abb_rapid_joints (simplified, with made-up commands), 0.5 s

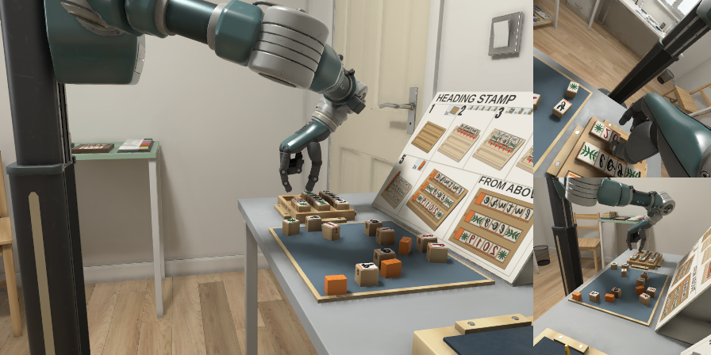R joints 70 32 -89 87 103 -103 -122, 430 -99 69, -1 -3 -100, -100 -1 1, 17, tips 15 25 124, 15 69 126, 7 43 70, -10 41 61, -21 39 55. Torso joints 727. Base. Camera 196 -936 263, 19 96 -20, 98 -19 0
MoveAbsJ [70.0,31.5,-88.5,86.8,103.1,-102.6,-122.4], v10, fine, tool0;
g_MoveTo 16.5;
Set_thumb [15.0,24.7,124.4];
Set_index [14.9,69.4,125.5];
Set_middle [6.6,42.9,69.7];
Set_ring [-10.0,40.7,61.0];
Set_little [-21.5,39.2,55.1];
Set_torso [727.0];
Set_base [0.0,0.0,0.0];

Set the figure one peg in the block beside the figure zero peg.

MoveAbsJ [67.7,45.5,-82.9,89.1,108.3,-95.4,-110.7], v150, fine, tool0;
g_MoveTo 16.8;
Set_thumb [15.4,24.7,124.4];
Set_index [14.9,69.2,125.5];
Set_middle [6.6,43.0,73.3];
Set_ring [-9.9,40.7,64.4];
Set_little [-21.5,39.6,59.1];
Set_base [0.0,0.1,0.0];
